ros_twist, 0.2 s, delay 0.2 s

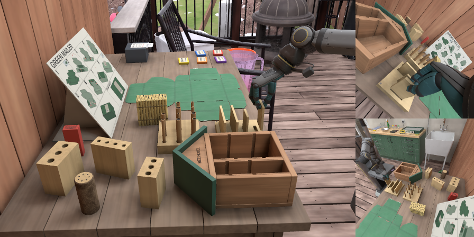R 447 -216 958, 0 0 -100, 100 3 0, 2, tips 13 32 105, 18 46 106, 4 46 106. Base. Camera 665 647 1400, 3 -87 -49, -100 -2 -3

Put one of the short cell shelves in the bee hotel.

twist: {linear: {x: -0.074, y: 0.184, z: 0.072}, angular: {x: -0.01, y: -0.02, z: 0.00}}
gripper: {position: 0.000}
thumb: {thumb_x: 0.000, thumb_y: 0.000, thumb_z: 0.000}
index: {index_x: 0.000, index_y: 0.000, index_z: 0.000}
middle: {middle_x: 0.000, middle_y: 0.000, middle_z: 0.000}
cmd_vel: {linear: {x: 0.000, y: 0.000}, angular: {z: 0.00}}
